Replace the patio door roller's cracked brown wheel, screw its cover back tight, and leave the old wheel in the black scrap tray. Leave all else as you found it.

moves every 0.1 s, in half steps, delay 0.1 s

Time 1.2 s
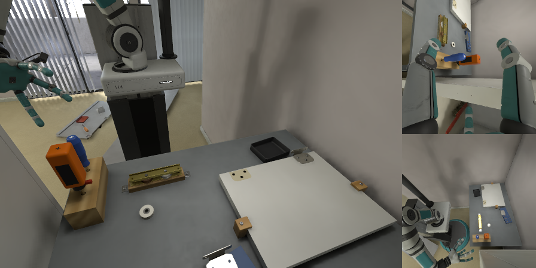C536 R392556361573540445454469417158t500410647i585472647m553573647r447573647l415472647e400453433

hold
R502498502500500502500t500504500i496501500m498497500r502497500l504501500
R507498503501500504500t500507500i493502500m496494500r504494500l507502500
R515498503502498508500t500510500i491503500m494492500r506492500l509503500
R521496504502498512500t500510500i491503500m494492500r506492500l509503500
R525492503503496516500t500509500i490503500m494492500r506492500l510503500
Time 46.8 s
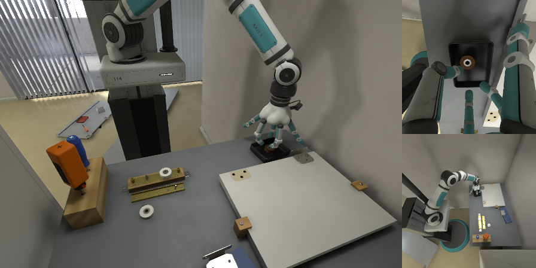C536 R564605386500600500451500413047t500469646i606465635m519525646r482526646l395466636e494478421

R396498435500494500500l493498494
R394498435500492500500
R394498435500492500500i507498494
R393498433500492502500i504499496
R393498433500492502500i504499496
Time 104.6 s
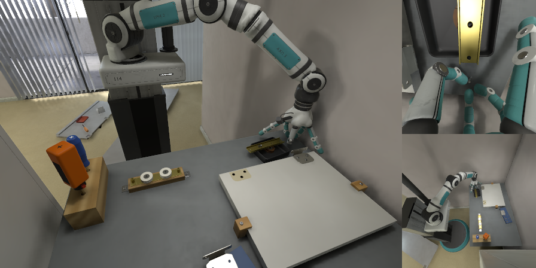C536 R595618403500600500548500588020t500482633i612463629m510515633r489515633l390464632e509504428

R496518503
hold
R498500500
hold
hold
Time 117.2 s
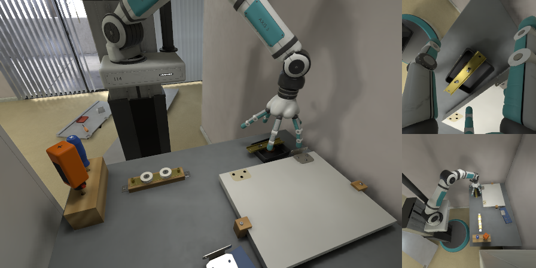C536 R572601392500600500514500401158t500410647i613463629m553573647r447573647l387464629e495478424

Rt500509500m496494500r504494500
R500496500500498498500t500510500m494492500r506492500
R500496500500498498500t500509500m494491500r506491500
R500498500500498500500t500507500m494491500r506491500
R500498500500498500500t500506500m494491500r506492500
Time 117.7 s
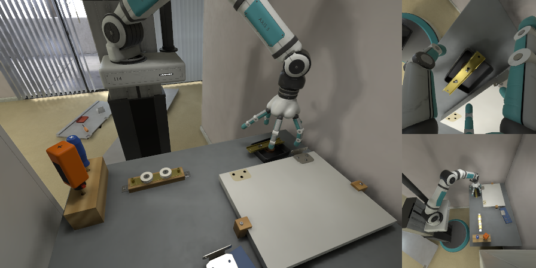C536 R572601391500600500516500401138t500423647i613463629m546563647r455562647l387464629e495478423

R500498500500496500500t500505500m493491500r506492500
R500496500t500505500m493491500r506492500
R502498498500496500500t500506500m493491500r506491500
R504498497500494500500t500507500m493491500r506491500
R504498497500494500500t500508500m493491500r506491500
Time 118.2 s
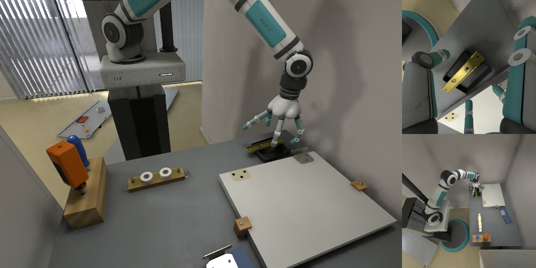C536 R573601391500600500519500402111t500432647i613463629m536549647r463550647l387464629e496479423

R504498497500494500500t500508500m493491500r507491500
R504498497500494500500t500508500m493491500r507491500
R504498497500492498500t500508500m493490500r507491500
R504498497500492498500t500508499m493490499r507490499
R504496497500494500500t500509499m493490499r507490499
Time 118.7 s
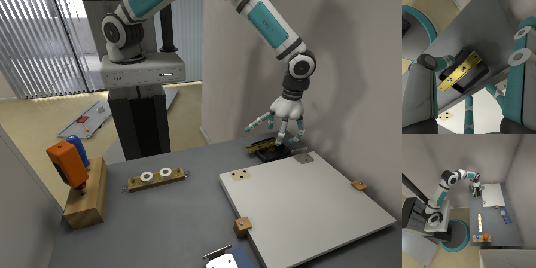C536 R575601390500600500526500403081t500445647i613463629m526536647r473537647l387464629e497481423

R504496497500494500500t500510500m493490500r507490500
R504498497500494500500t500511500m496495500r507491500
R504500497500494500500t500511500m498496500r503496500
R506498497500494500500t500511500m498497500r503496500
R506496497500492500500t500511500
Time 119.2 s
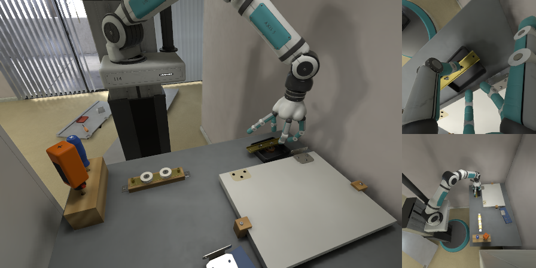C536 R577601388500600500531500405052t500461647i613463629m519526647r482525647l387464629e497483422

R504496499500492500500t500502499i499500500m498498499r502497499l501500501
R502498500t500501500m499500500r501499500l500499500
R502498500498496498500t500502500m500499500
Rt500502500m500499500r501499500l501500500
R500498500500498500500t500501500i504499496m501500500r500501500l500501500
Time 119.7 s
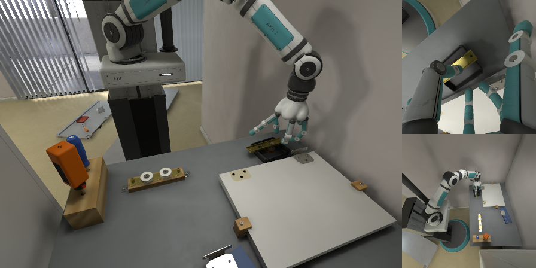C536 R578601388500600500536500407044t500468647i609464633m517524646r483523647l387463629e498484422

R500498498500498500500t500502500m500501500
R500498498500498500500t500502499i504499496m499499499r501499499l499500500
R498498500500498500500t500500501i504499496m500501500r499500500
R500498500500498500500t500500501m500500501r500499500
R500502500t500503499i503499497m498498499r501498499l502500501
